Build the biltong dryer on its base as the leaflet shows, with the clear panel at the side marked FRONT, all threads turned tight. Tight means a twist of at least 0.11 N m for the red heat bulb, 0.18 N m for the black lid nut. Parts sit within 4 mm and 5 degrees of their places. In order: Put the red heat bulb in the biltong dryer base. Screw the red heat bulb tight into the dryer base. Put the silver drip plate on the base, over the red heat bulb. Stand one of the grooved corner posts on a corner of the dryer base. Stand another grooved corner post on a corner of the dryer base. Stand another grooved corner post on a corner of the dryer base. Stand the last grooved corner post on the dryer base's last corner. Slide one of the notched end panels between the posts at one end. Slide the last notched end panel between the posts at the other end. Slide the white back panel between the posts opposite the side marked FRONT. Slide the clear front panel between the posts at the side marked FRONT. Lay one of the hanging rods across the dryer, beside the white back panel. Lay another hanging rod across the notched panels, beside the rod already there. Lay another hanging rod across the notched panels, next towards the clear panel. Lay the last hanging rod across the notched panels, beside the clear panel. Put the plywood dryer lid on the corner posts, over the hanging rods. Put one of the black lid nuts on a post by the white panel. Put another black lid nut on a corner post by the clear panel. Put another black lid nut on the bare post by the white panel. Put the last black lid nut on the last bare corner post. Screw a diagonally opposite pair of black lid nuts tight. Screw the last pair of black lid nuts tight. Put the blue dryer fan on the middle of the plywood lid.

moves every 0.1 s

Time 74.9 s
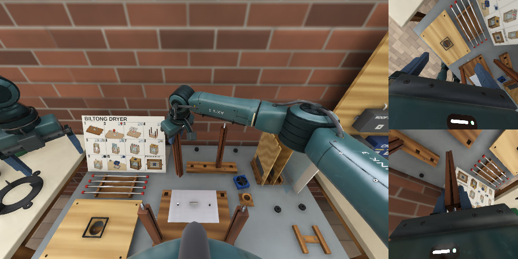C540 R479608356478596519434500425026e557550310 L404589318500600500578500563110e370556255 E500540

R474501466500464500500
R476500467500465500500
R477500469500466500500
R481501473500472500500
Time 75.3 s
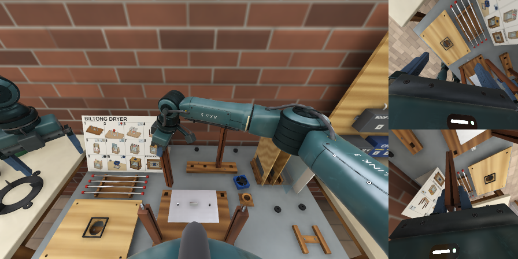C540 R468608342471596506480500402026e554552309 L404589318500600500578500563110e370556255 E500540

R485503479500478500500
R491508487499486500500
R496511493499493500500
R499508498
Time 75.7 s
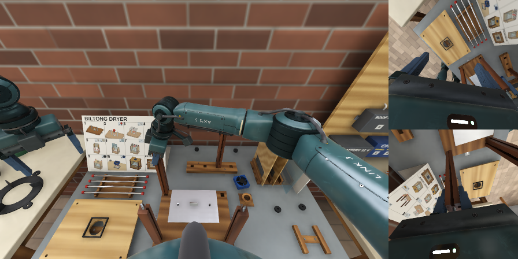C540 R465611337471596500498499400026e551554309 L404589318500600500578500563110e370556255 E500540

hold
hold
R500500500
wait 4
R500501500
R500503500
